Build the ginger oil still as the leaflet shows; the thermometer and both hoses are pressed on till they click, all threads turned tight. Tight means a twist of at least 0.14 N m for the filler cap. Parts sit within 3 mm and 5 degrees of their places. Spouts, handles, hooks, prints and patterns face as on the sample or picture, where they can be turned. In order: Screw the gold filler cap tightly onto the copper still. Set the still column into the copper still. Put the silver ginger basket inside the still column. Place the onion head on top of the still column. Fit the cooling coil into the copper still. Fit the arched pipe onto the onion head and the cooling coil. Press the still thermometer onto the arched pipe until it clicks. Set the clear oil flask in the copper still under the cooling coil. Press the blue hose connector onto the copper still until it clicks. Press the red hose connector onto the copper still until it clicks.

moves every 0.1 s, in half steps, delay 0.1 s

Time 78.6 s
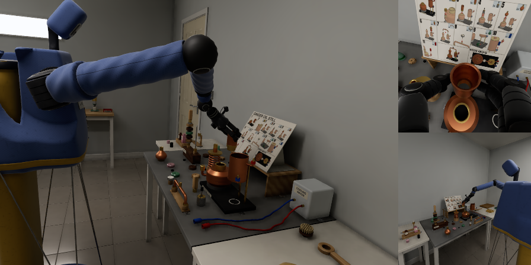C514 R550591600564568537551499414049t500464676i515534677m485537678e496491468

R437538466e500518475
R448542473e502520482
R464540482
R480536491
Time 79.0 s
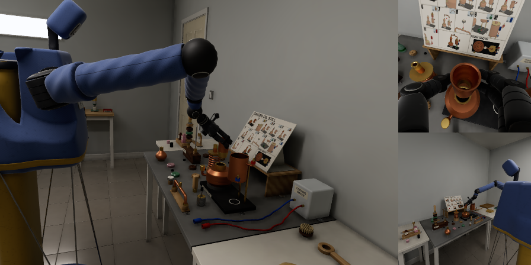C514 R538600594564568537551499414049t500464676i515534677m485537678e496494463

R490526497
R496514501
R496504501
hold
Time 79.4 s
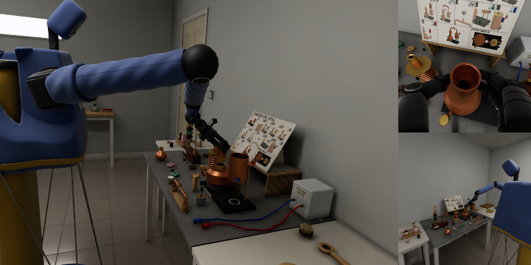C514 R537605593564568537551499414049t500464676i515534677m485537678e497498463

hold
hold
R499498502
R499500504
R499504504
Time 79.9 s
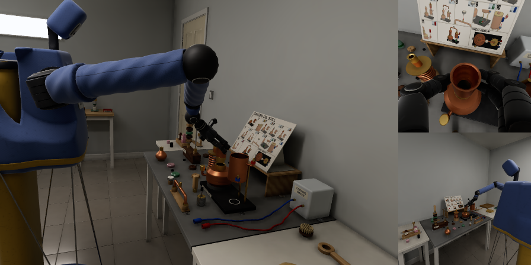C514 R537606593564568537551499414049t500464676i515534677m485537678e497498463

R499504504
R497506503
R497506501
R497506501
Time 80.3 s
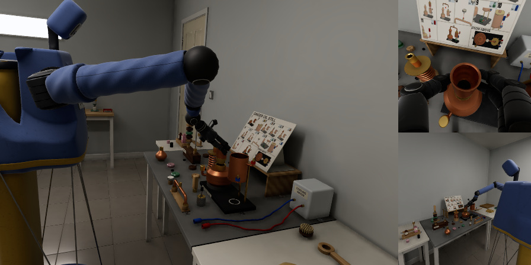C514 R537607593564568537551499414049t500464676i515534677m485537678e498499464

R496508501
R496508501
R497508501
R497506501
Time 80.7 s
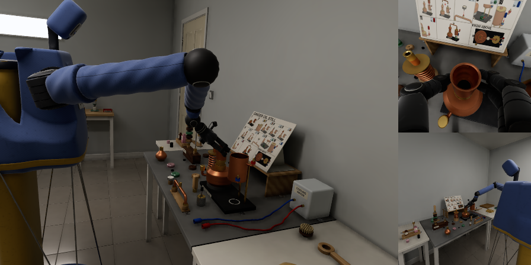C514 R537610593564568537551499414049t500464676i515534677m485537678e498501464

R497506501
R497506501
R496508501
R496508501t500527492m500475493
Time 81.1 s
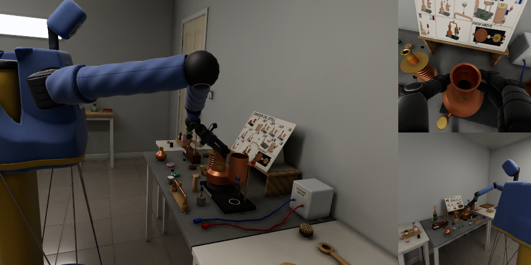C514 R537612593564568537551499414049t500464676i515534677m485537678e498503464

R497508501
R497508501e501506498
R497508501
R496510501
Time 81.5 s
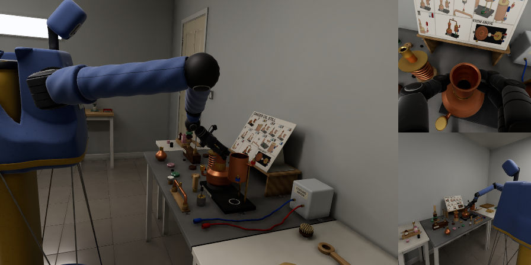C514 R537614593564568537551499414049t500464676i515534677m485536677e499504464

R497514501
R498496499
Rt500529491i500480495m500477495
R499498502
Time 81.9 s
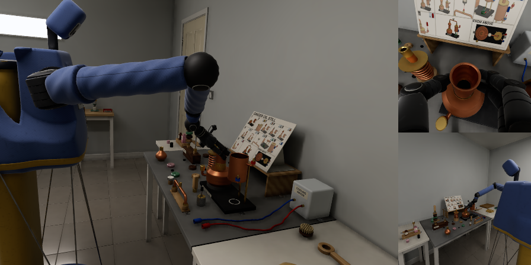C514 R537614593564568537551499414049t500463676i515534677m485536677e499504464

hold
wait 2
Rt500516496i500488498m500487498
Rt500501500i500499500m500499500
Rt500499500i500501500m500501500
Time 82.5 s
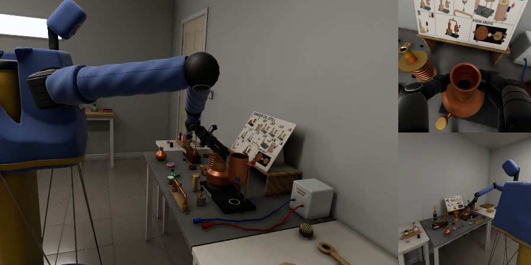C514 R537614593564568537551499414051t500462676i515535678m485538678e499504464

Rt500498500i500502500m500502500
Rt500497500i500503500m500503500
Rt500497500i500504500m500504500
Rt500497500m500503500
Ri500503500m500501500
hold
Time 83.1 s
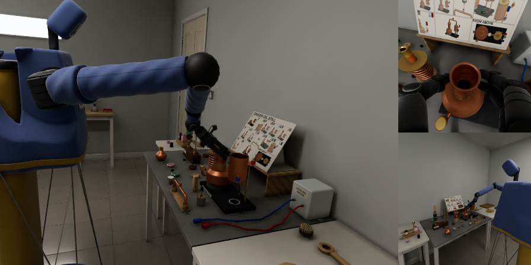C514 R538614593564568537551499414060t500458676i515539678m485542678e499504464

Rt500499500i500502500
R494494500t500492500i500508500m500507500
R487486496t500490500i500510500m500509500
R476476490
R467466483
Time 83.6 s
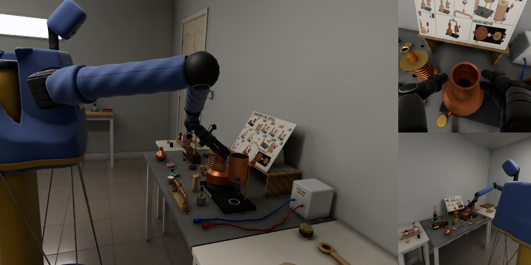C514 R536613592564568537551499414075t500450676i515548678m485548678e498503464

R462458480
R459456478
R460460481
R467466485e490474491
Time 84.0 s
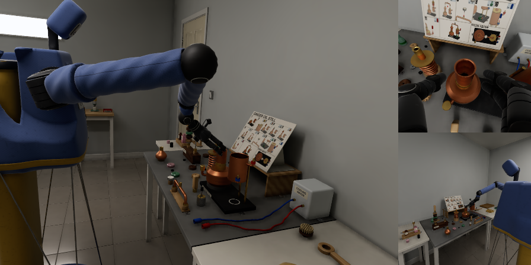C514 R528605588564568537551499414080t500448676i515550678m485550678e496498460

R478476491
hold
hold
hold
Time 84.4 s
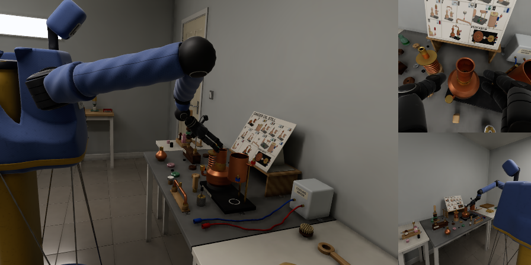C514 R525601586564568537551499414080t500448676i515550678m485550678e495493458

hold
R492502491498502506500t500508500i500492500m500492500
R490510480494504511500t500512500i500488500m500488500
R487518469490504518500t500512500i500488500m500488500
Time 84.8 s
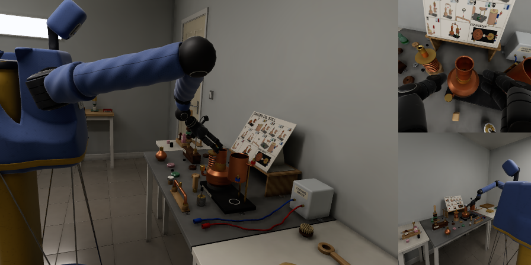C514 R524602584562570536550500413072t500452676i515547678m485546678e495493458

R485526460488504524500t500512500i500488500m500488500
R482532450487506527500t500512500i500488500m500488500
R481536446486508531500t500512500i500488500m500488500
R481536446483508533500t500502500i500498500m500498500e495500482
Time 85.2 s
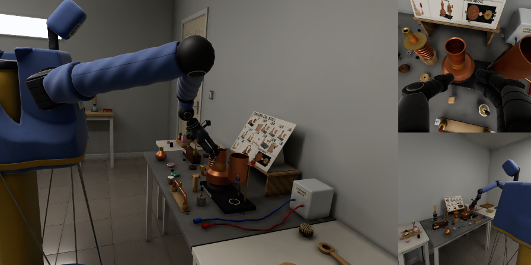C514 R521608576552581528547501412045t500465676i515533678m485533678e494493454

R481536446483508533500t500511497i500492498m500491498e497502484
R480536445483508533500t500501500i500499500m500499500e499510485
R480538443483508533500t500511497i500492498m500491498e499514483
R481538446485506533500t500499502i500500501m500499501e499514489
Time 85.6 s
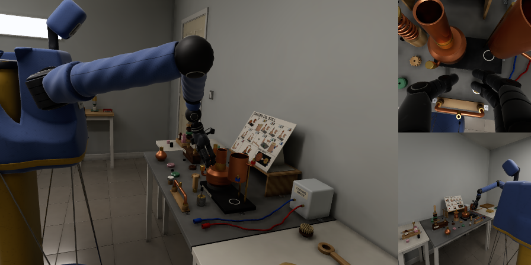C514 R517618562529594515541502409028t500475675i515526677m485525677e493494451

R481538446486506531500t500505499i500496499m500495499
R484534451485506529500t500514495i500488497m500488497
R486528458486506525500t500497501i500500501m500502501
R488522471490504518500i500504502
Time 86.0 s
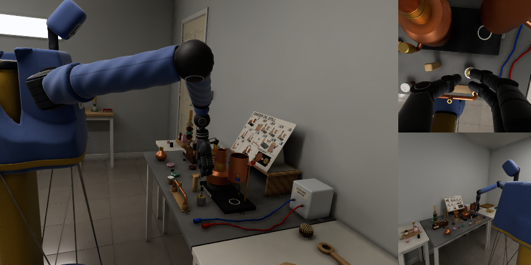C514 R513626550508600504536501407009t500485673i515517675m485516676e493496449

R491514481494502511500
R495504488496502507500
R497500495
hold
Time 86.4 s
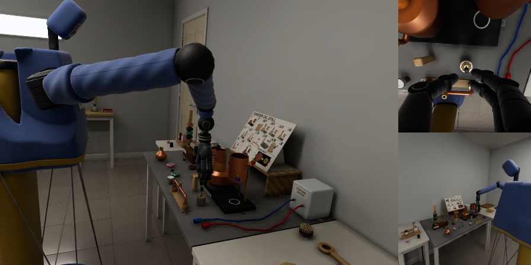C514 R512629546500600500534500406026t500475676i515523678m485524678e493499449

hold
hold
R497514501
R499532502
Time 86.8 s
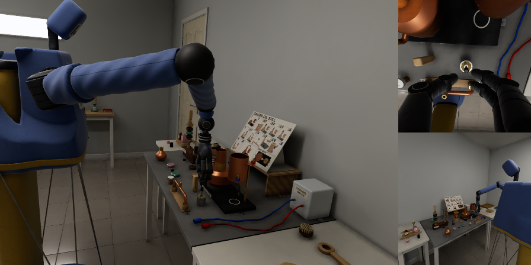C514 R512630546500600500534500406027t500474677i515524678m485524678e493499449

R500546500
R500548500
R497540501e507524504
R496530501e505518504
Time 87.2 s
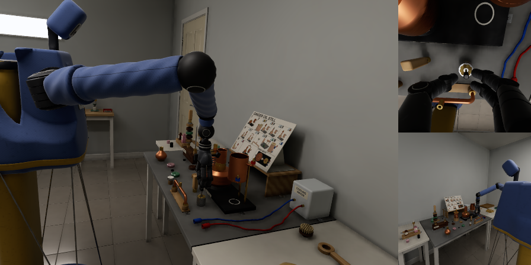C514 R512640546500600500534500406027t500474677i515524678m485524678e495504451

R497514501e503512499
R497504501e501510496
Re501504498
Rt500504500i500496500m500495500
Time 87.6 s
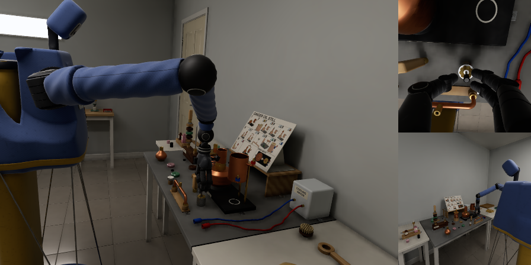C514 R512643546500600500534500406027t500474677i515524678m485524678e496506452

Rt500505500i500495500
Rt500505500m500494500
Rt500505500i500495500m500494500
Rt500505500i500495500m500495500
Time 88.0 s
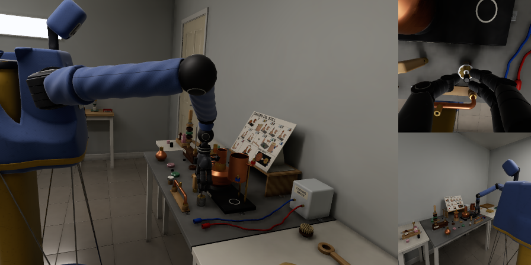C514 R512643546500600500534500406017t500479677i515519678m485519678e496506452

Rt500505500i500495500m500494500
Rt500505500i500495500m500494500
Rt500505500i500495500m500494500
Rt500505500i500495500m500494500
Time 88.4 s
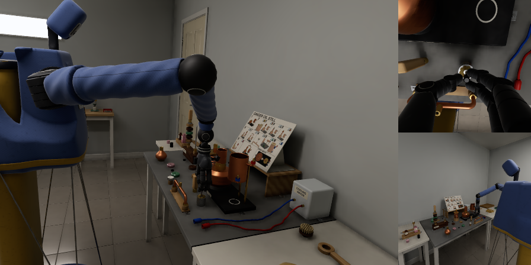C514 R512643546500600500534500406004t500486677i515513678m485512678e496506452

Rt500500499i500495500
Rt500501499i500499499m500498499
Rt500504498i500497498m500497498
R497494501t500507498i500496498m500496498
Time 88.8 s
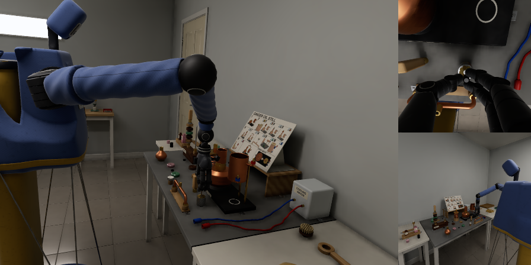C514 R512643546500600500534500406001t500486676i515511678m485508678e496506452

R497482501t500507498m500496498
R497468501
R497458501t500504499i500496499
R497456501t500503499i500497499m500499500
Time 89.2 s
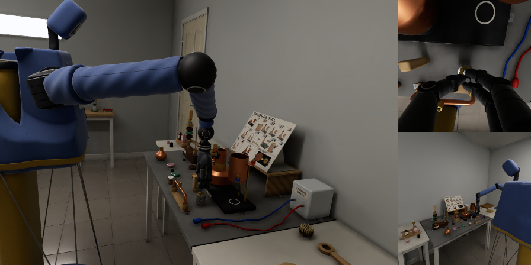C514 R512639546500600500534500406000t500489676i515511678m485506677e495505451

R497470501
Ri500496498m500498499
Rt500504498
Ri500495498
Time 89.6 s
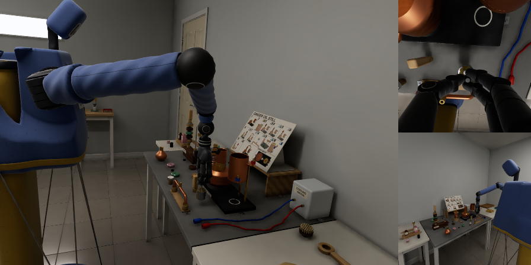C514 R512634546500600500534500406000t500489676i515511678m485506677e494502450

R499492502t500505498m500498499
R501480509500498500500
R507464519500496500500
R511444531499494497500e500468525
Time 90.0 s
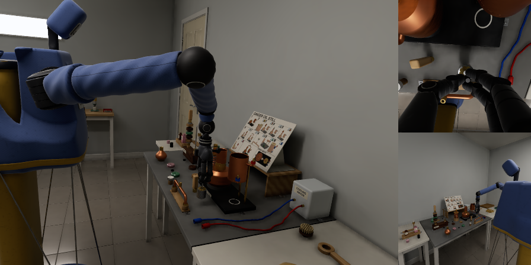C514 R512633546500600500535500406000t500490676i515511678m485505677e494501451

R515430540499492497500e500458534
R518418548498490499500e499454537
R522410549498490499500e497452543
R524406552498490499500e496450547
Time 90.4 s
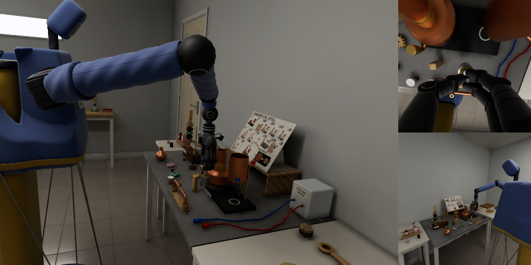C514 R517617556501600499541499409000t500490676i515511678m485505677e494492457

R524406552498490499500e496454547
R523408553499488497500e494452546
R523408553499488497500e489444549
R521408553498490499500e479424560
